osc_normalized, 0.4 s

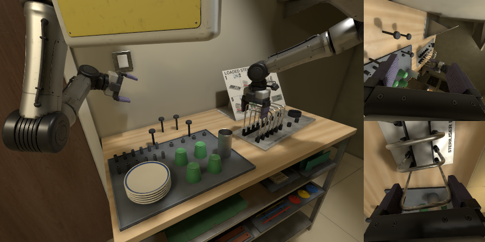R 353 -288 151, 0 0 -100, -67 -75 0, 84. L 277 248 266, 65 -61 -45, 24 -39 89, 94. Base. Camera -401 -181 474, 86 25 -45, 25 -97 -6

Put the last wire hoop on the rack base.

[0.015, -0.011, -0.015, 0.028, 0.025, -0.095, -0.59, 0.000, 0.000, 0.000, 0.000, 0.000, 0.000, -1.00, 0.000, 0.000, 0.000]
